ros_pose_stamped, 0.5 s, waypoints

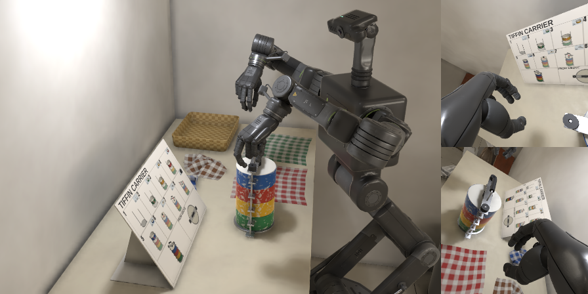R 314 -193 337, 0 1 -100, 71 71 1, 30, tips 15 24 124, 24 70 126, 7 70 126, -10 40 66, -22 39 60. L 431 187 326, 1 0 -100, -97 -24 -1, 32, tips 15 -23 124, 24 -70 125, 6 -71 126, -10 -40 66, -21 -39 59. Base. Camera 793 1328 954, -21 -87 -44, -97 23 0
right_pose: {position: {x: 0.3142, y: -0.1933, z: 0.3371}, orientation: {x: -0.383, y: -0.924, z: -0.004, w: 0.001}}
right_gripper: {position: 0.0303}
right_thumb: {thumb_x: 0.0148, thumb_y: 0.0244, thumb_z: 0.1242}
right_index: {index_x: 0.0240, index_y: 0.0696, index_z: 0.1257}
right_middle: {middle_x: 0.0069, middle_y: 0.0698, middle_z: 0.1256}
right_ring: {ring_x: -0.0099, ring_y: 0.0400, ring_z: 0.0659}
right_little: {little_x: -0.0217, little_y: 0.0386, little_z: 0.0597}
left_pose: {position: {x: 0.4311, y: 0.1867, z: 0.3256}, orientation: {x: -0.788, y: 0.616, z: -0.002, w: 0.003}}
left_gripper: {position: 0.0322}
left_thumb: {thumb_x: 0.0154, thumb_y: -0.0232, thumb_z: 0.1241}
left_index: {index_x: 0.0236, index_y: -0.0698, index_z: 0.1251}
left_middle: {middle_x: 0.0062, middle_y: -0.0708, middle_z: 0.1257}
left_ring: {ring_x: -0.0097, ring_y: -0.0400, ring_z: 0.0658}
left_little: {little_x: -0.0215, little_y: -0.0388, little_z: 0.0593}
base: {forward: 0.0000, left: 0.0000, turn_left: 0.000}

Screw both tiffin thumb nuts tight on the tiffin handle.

right_pose: {position: {x: 0.3151, y: -0.1934, z: 0.3373}, orientation: {x: -0.384, y: -0.924, z: -0.004, w: 0.001}}
right_gripper: {position: 0.0304}
right_thumb: {thumb_x: 0.0149, thumb_y: 0.0247, thumb_z: 0.1242}
right_middle: {middle_x: 0.0069, middle_y: 0.0699, middle_z: 0.1256}
right_ring: {ring_x: -0.0099, ring_y: 0.0399, ring_z: 0.0659}
right_little: {little_x: -0.0214, little_y: 0.0386, little_z: 0.0597}
left_pose: {position: {x: 0.3999, y: 0.1068, z: 0.2936}, orientation: {x: -0.867, y: 0.499, z: -0.003, w: 0.001}}
left_gripper: {position: 0.0324}
left_thumb: {thumb_x: 0.0155, thumb_y: -0.0229, thumb_z: 0.1241}
left_index: {index_x: 0.0236, index_y: -0.0700, index_z: 0.1252}
left_middle: {middle_x: 0.0061, middle_y: -0.0708, middle_z: 0.1257}
left_ring: {ring_x: -0.0099, ring_y: -0.0400, ring_z: 0.0661}
left_little: {little_x: -0.0214, little_y: -0.0388, little_z: 0.0598}
